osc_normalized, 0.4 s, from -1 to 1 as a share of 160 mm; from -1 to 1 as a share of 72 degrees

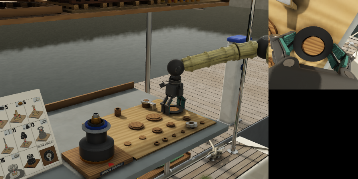R 700 -400 17, 0 -1 -100, -38 -92 1, 105. Camera 210 1055 684, 42 -84 -34, -89 -45 1

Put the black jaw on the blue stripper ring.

[-0.003, 0.001, 0.014, 0.000, 0.000, 0.000, -0.79]
